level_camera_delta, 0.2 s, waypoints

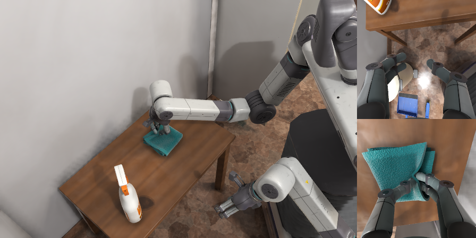R -115 1080 794, -11 99 4, -75 -10 65, 0, tips 0 -8 144, 12 7 146, -12 8 146. L 117 997 438, -48 87 14, 66 25 71, 42, tips 0 30 145, 12 -29 147, -12 -29 147. Camera 1567, -3 78 62, 100 3 0

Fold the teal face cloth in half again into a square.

R500501502500500499501t500505498i500496499m500497498 L500501500500500500499t500500500i500500500m500500500
